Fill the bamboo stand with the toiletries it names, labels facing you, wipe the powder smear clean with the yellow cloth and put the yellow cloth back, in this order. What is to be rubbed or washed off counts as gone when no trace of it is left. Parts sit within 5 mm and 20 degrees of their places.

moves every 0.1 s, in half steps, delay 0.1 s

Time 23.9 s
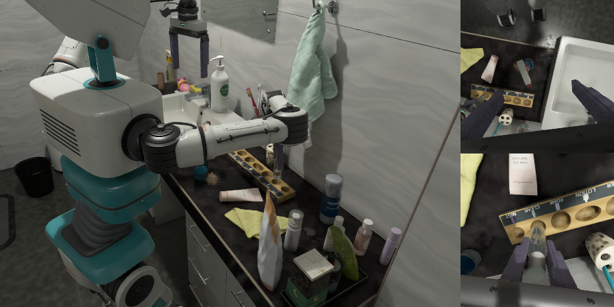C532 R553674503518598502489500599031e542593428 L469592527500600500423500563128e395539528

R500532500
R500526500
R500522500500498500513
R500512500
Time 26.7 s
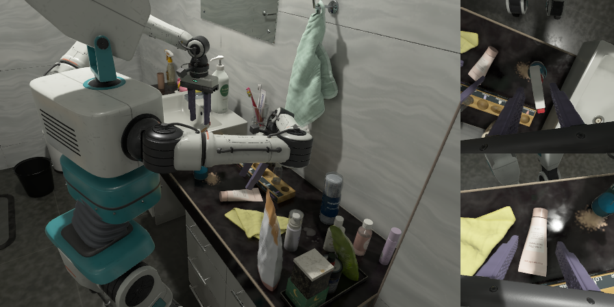C532 R521678485458590489475500597071e544603419 L478635518500600500411500546048e406548532

R488526497 L497536501497502501500
R483540495 L497550501
R478548495 L500556500e516516504
R478548495 L501550498
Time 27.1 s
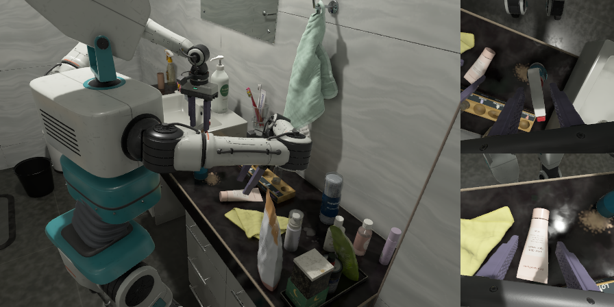C532 R517686484458590489475500597071e543606419 L477645518500600499412500547048e409552534

R481544494 L501536498
R483536495 L500520500
R486528496
R492514499 L500500500
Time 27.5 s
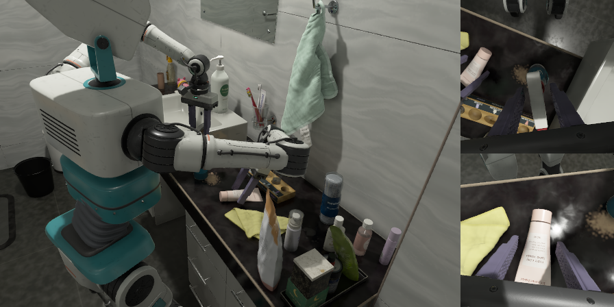C532 R513694483458590489475500597071e543610419 L477650518500600499412500547048e410553534

L500500500
hold
R502500501500500500471 L500500500500500500470
hold
hold
